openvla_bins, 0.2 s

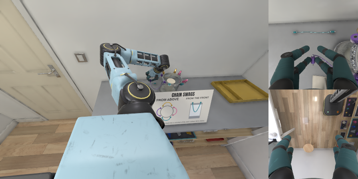R 312 502 -265, 0 69 72, -7 -72 69, 112, tips 19 -66 131, 19 66 131, -19 66 131, -19 -66 131. L 135 -94 737, -17 30 94, 99 3 17, 19, tips 19 18 131, 19 -17 131, -19 -13 133, -19 12 133. Base. Head 86 46. Camera 670, 0 -69 -72

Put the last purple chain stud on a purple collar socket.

128 128 128 128 128 128 255 128 128 128 128 128 128 128 128 128 128 128 128 133 102 122 160 112 102 44 128 128 128 128 128 128 128 128 128 128 128 128 128 128 128 128 128
